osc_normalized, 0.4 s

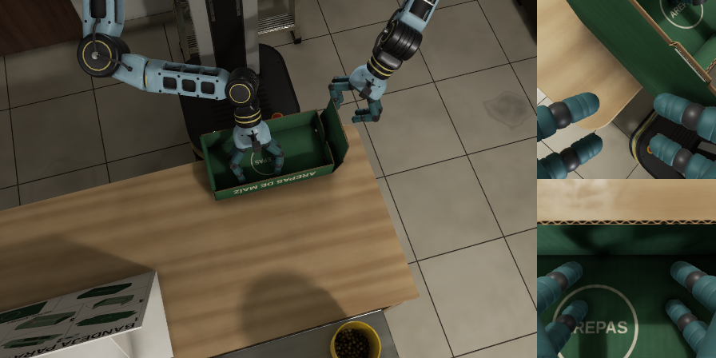R 550 -51 26, 57 -1 -82, -1 -100 0, 69, tips 19 -43 129, 19 43 129, -19 43 129, -19 -43 129. L 481 182 72, 23 -54 -81, -71 -66 24, 36, tips 19 26 110, 19 -26 111, -19 -26 111, -19 26 110. Base. Camera 997 -146 1165, -34 9 -93, 26 96 0

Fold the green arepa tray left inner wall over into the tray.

[0.000, 0.000, 0.000, 0.000, 0.000, 0.000, -0.25, 0.000, 0.000, 0.000, 0.000, 0.000, 0.000, 0.000, 0.000, 0.000, 0.000, 0.000, 0.000, 0.187, -0.192, 0.084, -0.086, 0.254, 0.204, 0.36, 0.000, 0.000, 0.000, 0.000, 0.000, 0.000, 0.000, 0.000, 0.000, 0.000, 0.000, 0.000, 0.000, 0.000, 0.000]
